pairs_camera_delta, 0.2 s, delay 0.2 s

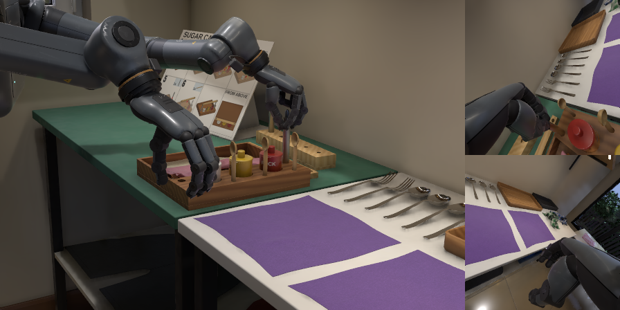R -75 37 944, -1 96 28, 88 15 -46, 55, tips 16 11 124, 27 82 125, 6 83 125, -16 83 121. L 119 -70 1394, 6 94 34, -100 5 5, 0, tips 17 -37 123, 23 -47 122, 6 -61 125, -14 -43 57. Base. Camera 1264, 2 -96 -29

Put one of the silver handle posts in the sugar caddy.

R: position x=+1 y=+0 z=+0 grip=+1 thumb thumb_x=+0 thumb_y=+0 thumb_z=+0 index index_x=+0 index_y=+0 index_z=+0 middle middle_x=+0 middle_y=+0 middle_z=+0 ring ring_x=+0 ring_y=+0 ring_z=+0 | L: position x=+0 y=+8 z=+3 rotation rx=+0.0 ry=-0.1 rz=+0.2 thumb thumb_x=+4 thumb_y=-31 thumb_z=-15 index index_x=-1 index_y=+11 index_z=-6 middle middle_x=+0 middle_y=+24 middle_z=-14 ring ring_x=+0 ring_y=+0 ring_z=+0 | base forward=+0 left=+0 turn_left=+0.0
